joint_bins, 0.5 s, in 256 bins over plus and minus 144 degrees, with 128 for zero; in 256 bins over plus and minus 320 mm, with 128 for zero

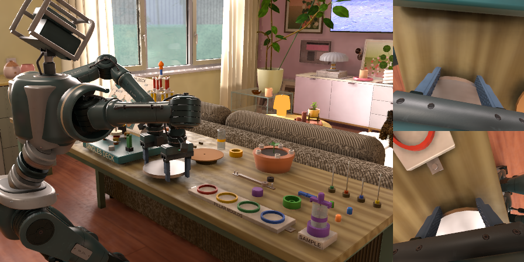R joints 109 68 -124 127 -95 73 160, 347 -277 25, 0 0 -100, -98 19 0, 70. L joints 110 -12 -122 86 -64 58 163, 382 -105 25, 0 0 -100, 98 -19 0, 70. Torso joints 278. Base. Camera -532 -1308 562, 66 70 -26, 73 -69 0

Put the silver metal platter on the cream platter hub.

128 126 129 128 128 128 129 161 127 127 128 126 128 129 127 163 128 128 128 128
